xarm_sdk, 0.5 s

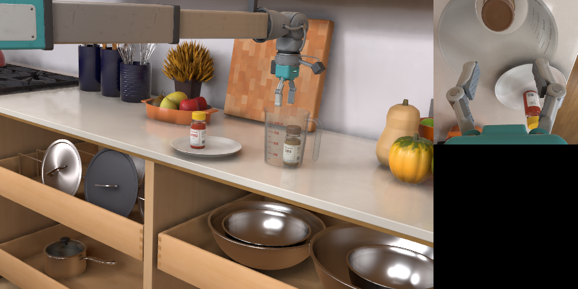R 304 933 168, 0 0 -100, 0 -100 0, 51. Camera 1005 -261 417, -59 77 -26, 78 62 5
arm.set_servo_cartesian([304.0, 932.6, 168.4, -180.0, -0.3, 0.0])
arm.set_gripper_position(618)

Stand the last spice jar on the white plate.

arm.set_servo_cartesian([331.9, 939.0, 168.0, -179.9, -0.5, -0.1])
